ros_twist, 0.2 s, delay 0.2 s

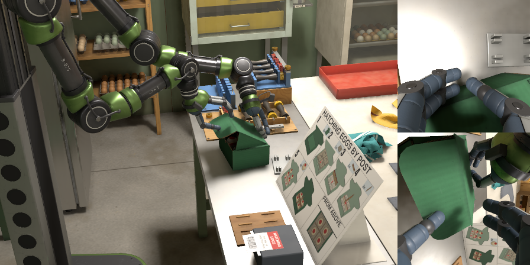R 556 70 167, 74 10 -66, 66 9 75, 49, tips 0 -34 145, 12 33 147, -12 32 147. L 700 137 75, 37 -11 -92, -11 -99 8, 6, tips 0 12 145, 12 -12 146, -12 -12 147. Base. Camera 540 -1610 1051, -4 87 -48, 100 2 -4

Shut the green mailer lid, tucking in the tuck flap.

right_twist: {linear: {x: -0.084, y: -0.009, z: 0.032}, angular: {x: 0.00, y: 0.00, z: 0.00}}
right_gripper: {position: 0.033}
right_thumb: {thumb_x: 0.000, thumb_y: 0.020, thumb_z: 0.000}
right_index: {index_x: 0.000, index_y: -0.019, index_z: 0.000}
right_middle: {middle_x: 0.000, middle_y: -0.024, middle_z: 0.000}
left_twist: {linear: {x: 0.027, y: 0.029, z: -0.009}, angular: {x: -0.01, y: 0.02, z: 0.07}}
left_gripper: {position: 0.009}
left_thumb: {thumb_x: 0.000, thumb_y: 0.000, thumb_z: 0.000}
left_index: {index_x: 0.000, index_y: 0.000, index_z: 0.000}
left_middle: {middle_x: 0.000, middle_y: 0.000, middle_z: 0.000}
cmd_vel: {linear: {x: 0.000, y: 0.000}, angular: {z: 0.00}}
